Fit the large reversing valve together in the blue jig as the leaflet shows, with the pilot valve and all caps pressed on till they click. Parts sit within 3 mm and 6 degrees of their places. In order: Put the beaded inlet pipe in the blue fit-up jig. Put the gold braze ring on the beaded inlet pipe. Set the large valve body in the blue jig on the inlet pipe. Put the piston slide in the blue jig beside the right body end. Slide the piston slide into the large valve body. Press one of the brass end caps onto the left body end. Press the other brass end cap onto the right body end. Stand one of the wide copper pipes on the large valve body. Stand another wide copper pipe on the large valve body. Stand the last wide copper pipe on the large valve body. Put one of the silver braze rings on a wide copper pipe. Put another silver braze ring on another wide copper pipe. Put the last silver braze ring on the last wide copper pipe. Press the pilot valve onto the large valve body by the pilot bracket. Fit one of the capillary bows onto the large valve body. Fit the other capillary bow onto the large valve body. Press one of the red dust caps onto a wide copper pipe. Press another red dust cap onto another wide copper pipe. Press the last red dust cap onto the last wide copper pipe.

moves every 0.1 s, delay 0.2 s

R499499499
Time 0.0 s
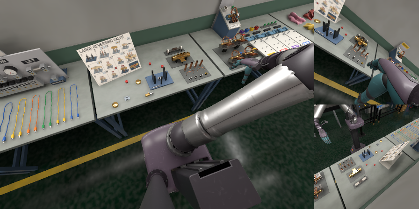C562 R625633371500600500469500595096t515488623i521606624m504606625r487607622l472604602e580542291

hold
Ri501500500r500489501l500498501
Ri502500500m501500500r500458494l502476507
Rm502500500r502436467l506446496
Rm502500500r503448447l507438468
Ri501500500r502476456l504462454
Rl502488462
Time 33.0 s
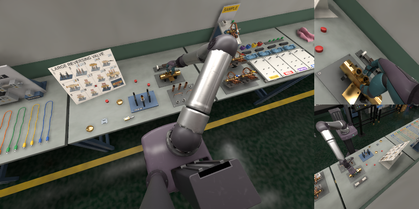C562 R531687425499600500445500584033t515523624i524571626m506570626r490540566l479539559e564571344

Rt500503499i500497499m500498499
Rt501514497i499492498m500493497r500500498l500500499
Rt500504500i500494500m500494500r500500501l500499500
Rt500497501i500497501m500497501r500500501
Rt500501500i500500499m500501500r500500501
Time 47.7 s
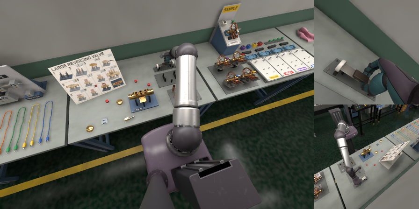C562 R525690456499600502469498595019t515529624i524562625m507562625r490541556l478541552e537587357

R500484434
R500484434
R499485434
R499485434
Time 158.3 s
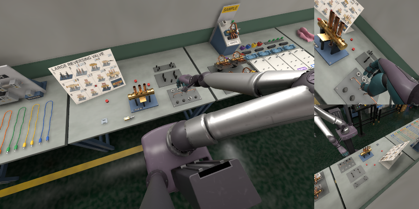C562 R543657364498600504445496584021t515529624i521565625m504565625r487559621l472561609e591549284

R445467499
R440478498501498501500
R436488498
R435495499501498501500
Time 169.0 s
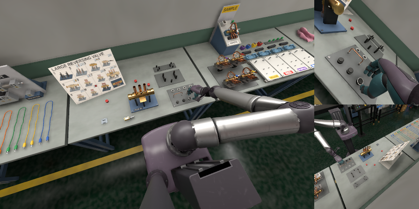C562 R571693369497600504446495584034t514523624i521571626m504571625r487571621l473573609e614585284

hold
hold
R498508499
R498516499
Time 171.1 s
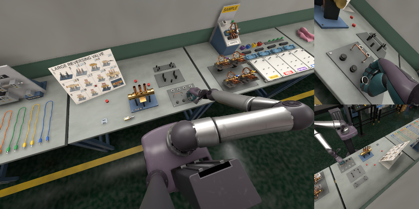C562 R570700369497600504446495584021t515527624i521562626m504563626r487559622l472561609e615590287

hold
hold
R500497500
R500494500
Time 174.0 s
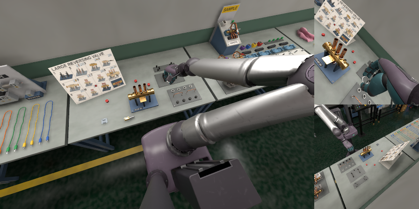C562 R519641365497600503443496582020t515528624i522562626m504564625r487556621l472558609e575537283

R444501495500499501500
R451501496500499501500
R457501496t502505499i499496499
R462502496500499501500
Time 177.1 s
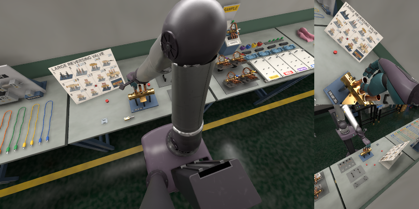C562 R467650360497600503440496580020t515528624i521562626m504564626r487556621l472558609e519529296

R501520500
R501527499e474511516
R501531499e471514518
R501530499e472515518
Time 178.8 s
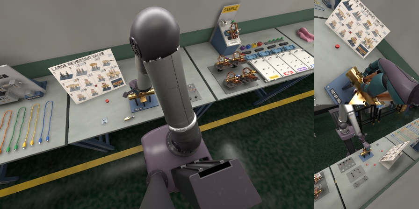C562 R467667360497600503440496580023t515526625i521563626m504565626r487557621l472559609e504536307

Ri500504499l501509500
Rt500501499i500500499l501504500
Rt500501500
hold
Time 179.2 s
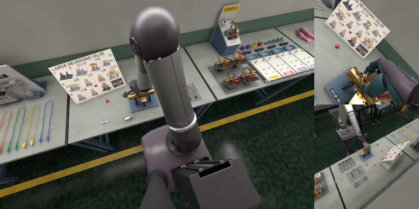C562 R467667360497600503440496580033t515523625i521570626m504570626r487569621l472572609e504536307

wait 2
R502491499
R502482499
R502472499
R501468499
R501466499
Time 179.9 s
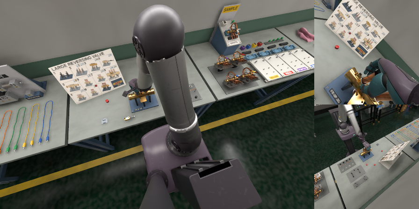C562 R467664360497600504440496580032t515524625i521570625m504570626r487570621l472572609e506535305

R501466500
R501469500
R501474500
R501483499
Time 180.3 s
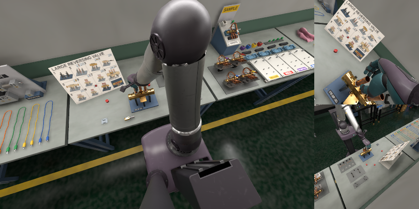C562 R467653360497600504440496580032t515524625i521570625m504570626r487570621l472572609e515530298

hold
R501497499
hold
hold
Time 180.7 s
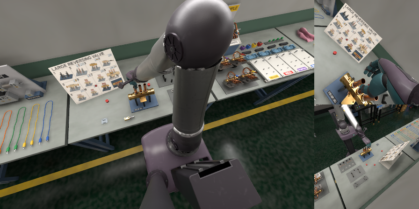C562 R467647360497600504440496580032t515524625i521570625m504570626r487570621l472572609e520528294

hold
Rt500496501i500505502m500502500
Rt500486501i501516502m501511501r501490495l501494498
Rt500473500i502528500m501524501r502474476l505476488
Rt501470498i502528498m502531500r503470455l507467469
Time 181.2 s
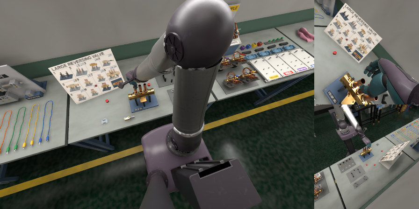C562 R467647360497600503440496580036t514522625i521573626m504571626r487570621l472572609e521528294

Rt501477497m502525498r502481456l505476459
Ri501509498r501496470l502490466
Rr500501490l500499481
Rm500502500r500500497l500500493
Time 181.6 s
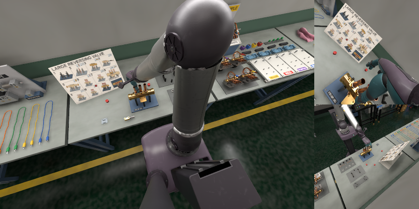C562 R467647360497600503440496580096t515490624i523604625m506603626r490538575l479538573e521528294

Rr500500498l500501497
Rl500500498
Rl500500499
Rr500501499
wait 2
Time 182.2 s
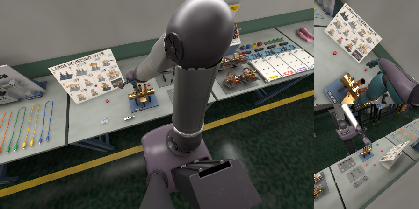C562 R467647360497600503440496580096t515488623i524605624m506607625r490540566l478539560e521528294

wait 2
Re502500502
hold
Re503500503
hold
Re503500502
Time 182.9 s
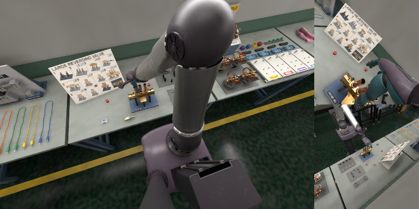C562 R467647360497600503440496580096t515488623i524606624m506607625r490540566l478539560e521528295

Re503500502
R501499498t500508502i500496501m500495500e503500501
R498498491500502500500t500517501i500488501m500488500e498499492
R493496483501504500500i500487501m500488500e491497481
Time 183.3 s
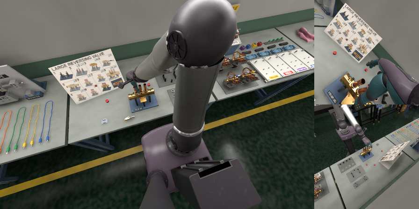C562 R467647360497600503440496580096t515488623i524605624m506607625r490540566l478539560e522528295

R488494473502506501500t499511500i500489500m500488500e487496471
R484493466502507501500t499512500i500490500m500488500e489496468
R483494463502508502500t500515500i500489500m500488500e495497473
R481500457502509502500t500514500i500490500m500488500
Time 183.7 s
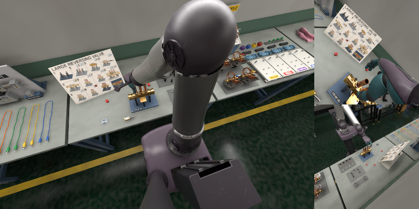C562 R464646354497600505444494583071t515505624i524590626m506592625r490540566l478539560e520527290

R479509451503511502500t500511500i500490500m500488500
R479525452503510501500t500508500i500488500m500488500
R481540459503509501500t500499500i500499500m500499500e451513510
R486554471502506501500t500502499i500498499m500498499r500500498l501501498
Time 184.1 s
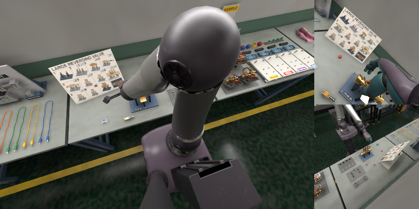C562 R457647340495600508454490588041t515521625i524577626m506576625r490540566l478539560e518526283

R489560479501504501500t500499500i500498500m500499500r500500499l501500499
R492563484501503501500t500503499i500494499m500496499r500500499l500500499
R494564485501503501500m500497500r500500498l500500498
R495562487501503501500t500502500i500497500m500497500r500500501l500500501
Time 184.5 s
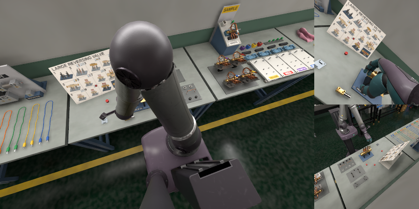C562 R452665330496599511460488591035t515523624i524573625m506573625r490540565l479539559e499533288

R496559488i500500501m500499500r500500501l500500501
R498548492t500501500i500500501r500500499l500501500
R500536495500501501500t500500501i500499500m500499500r500500501l500500501
R501520498t500502500i500498499m500498500r500500499l501500499
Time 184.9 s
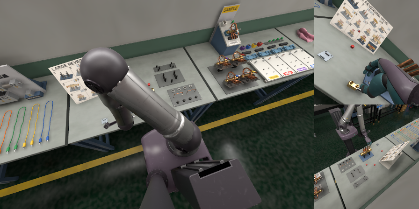C562 R450686326496599512463487592030t515525624i524570626m506570625r490540565l479539559e477549296

Rt500501500m500500501r500500501l501500501
Rt500501500m500499500r500500501
Rt500499500i500501500l500500501
hold
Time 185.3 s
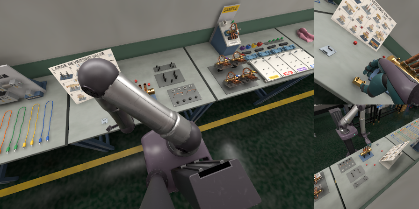C562 R450693325495599512464487592027t515526624i524568625m506569625r490540566l479539559e469558299

hold
hold
hold
R502499500
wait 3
R501508500
R501515500
R501521500
R501519499
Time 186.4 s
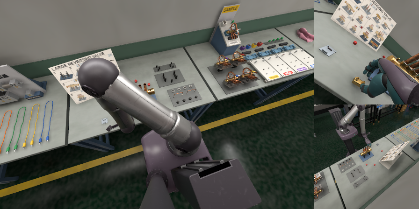C562 R450694325495599512464487592029t515525624i524569625m506568625r490540566l479539560e468559299

R501513499
hold
hold
hold
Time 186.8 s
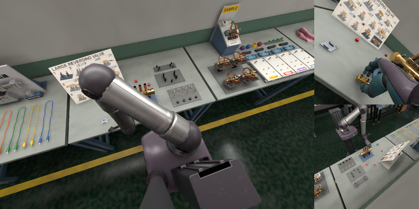C562 R450700325495599512464487592029t515525624i524569625m506568625r490540566l479539560e464566301

Rt500505500i500497500m500496500
hold
Ri500497500m500496500
Rt500504500i500497500m500496500
Rt500504500i500497500m500496500
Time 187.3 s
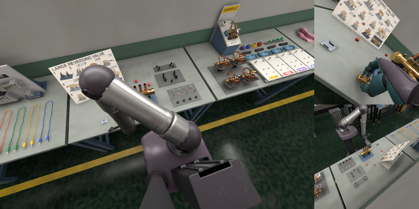C562 R450701325495599512464487592023t515528624i524566625m506565625r490540566l479539560e464566302

Ri500497500m500496500
Rt500499500i500497500m500501500
Ri500496501m500501500
hold
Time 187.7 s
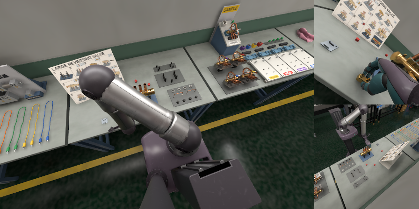C562 R450701325495599512464487592016t515531625i524563625m506562625r490540566l479539560e464566302

Rt501513497i499496499m500494498r500500499l500500499
Rt502526491i498491495m500488495r500500497l500500497
Rt504534485i498486493m499484492l501500497
Rr500500497
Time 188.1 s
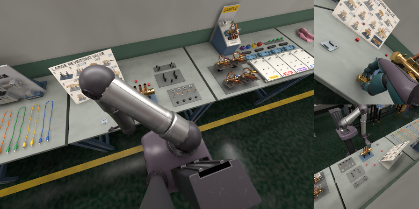C562 R450701325495599512464487592014t515532624i523561626m506561625r490540566l479539559e464566301

Ri498484494m499484493r500500497l501501497
hold
Rr500500497
Rt503530486m498483492r500500497l500500498
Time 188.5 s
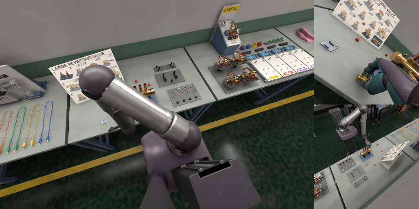C562 R450701325495599512464487592012t515534624i524561625m507561625r490540561l479540555e464566301

hold
R501498499r500501497l500500498
R500491499
R496483499
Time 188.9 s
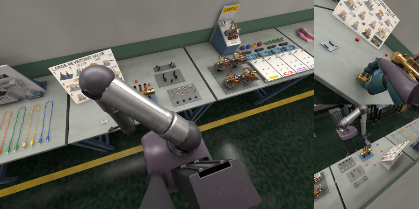C562 R450701325495599512464487592012t515534624i524561625m505561625r491540559l479540553e464566301

R481480497500501500500r499501499l500501499
R464483495500502500500
R448487493500503500500
R440489492500503500500r500502499l500501499
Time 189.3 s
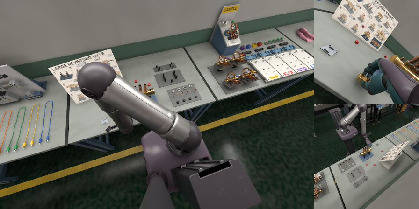C562 R446696325495599512464487592012t515534624i524561625m505561625r490541557l479541552e466562300

R438490491500503500500
R438491491500503500500
R441494491500503500500
R446498492500503501500
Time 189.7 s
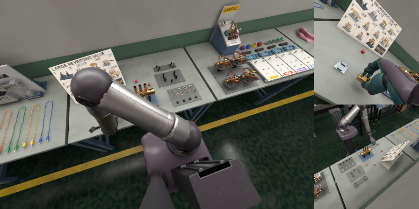C562 R426693322496599513468487594012t515534624i524561625m505561625r490543556l478542551e465560293

R463507495
R480513497
R494512499
hold
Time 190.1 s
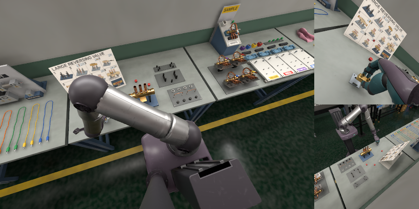C562 R409693320496599513471487595012t515534624i524561625m505561625r490543556l478542551e461565292

hold
R501500500500500500500
hold
hold
R501501499499500498500
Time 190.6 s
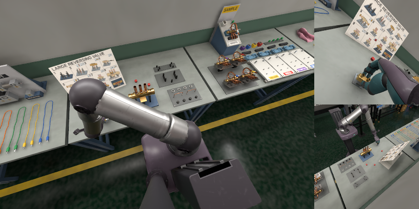C562 R408696320496599513471487595012t515534624i524561625m505561625r490543556l478542551e459569292

R501502499498499496500
R501504499498498496500
R501504500498499497500
R501505500
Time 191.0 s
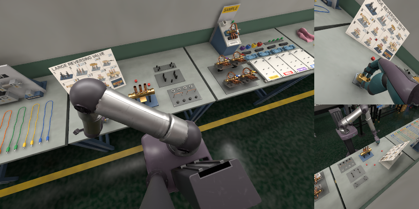C562 R408696320498599512470488595012t515534624i524561625m505561625r490543556l478542551e459569293

R501506500
R501508499
R501509499
R501510499t502531486i497485494m500483491
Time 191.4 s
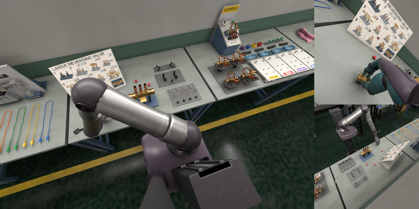C562 R408698320501600510469491595012t515534624i524561625m505561625r490543556l478542551e459571294

R502511499
R502512499
R502510499t504532485m500485493
R502504499
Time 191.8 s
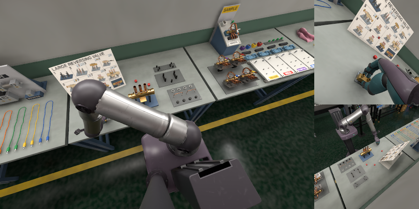C562 R407700320500599510469490595012t515534624i523561625m506560624r490543556l478542551e457572294

R502497499
R501492499
R501487499e505490498
R502487500e504491496
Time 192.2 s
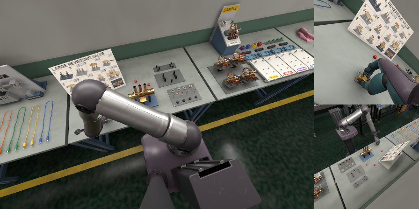C562 R407700320500599510469490595012t515534624i523561625m507561624r490543556l478542551e457572294

hold
hold
hold
hold
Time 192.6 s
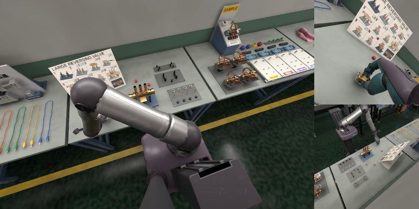C562 R408697320500600510469491595012t515534624i523561625m507561625r490543556l478542551e459569293

R507490499t503528488i498487496m498486494
R514479497t502526489i498489496m498487494
R523463496501500500500t502524491m499488495
R531452494t502522491i499490496
R537445494t502521492i499490497m500489495
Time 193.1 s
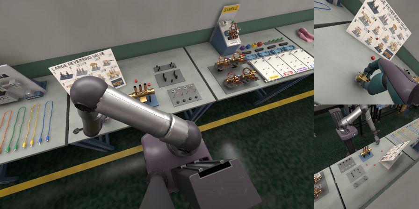C562 R410694320501600510469491595012t515534624i523561625m506561625r490543556l478542551e461567293

R541443494i499491497
R546446498t501520493m499489496
R551451503501500500500
R557461508m499490496
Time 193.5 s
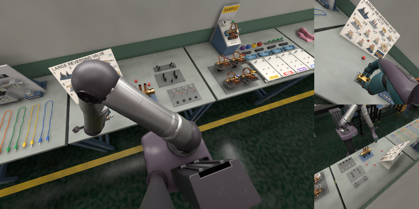C562 R422675318500599511469490595013t516534624i524561625m507561625r490543556l478542551e478546291

R562471514t501520493
R565483520i499492498
R565491526501500500500
R564497531
